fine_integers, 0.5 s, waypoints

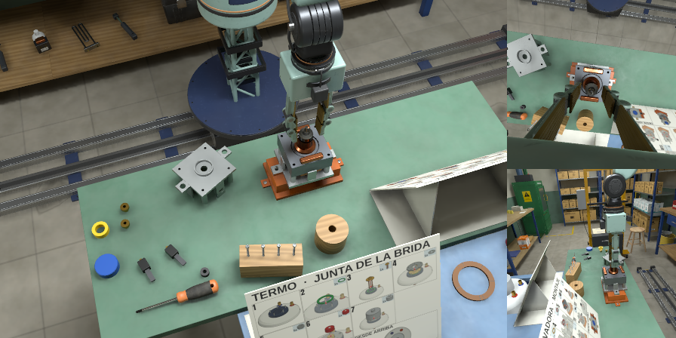R 806 -48 210, 0 0 -100, 0 100 0, 56. Base. Camera 1534 -377 1286, -52 14 -85, 30 95 -3
80574,-4750,20961,66,31401,0,5633,0,0,0

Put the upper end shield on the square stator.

80184,-6313,25942,1094,31347,-15,5635,4,15,-1
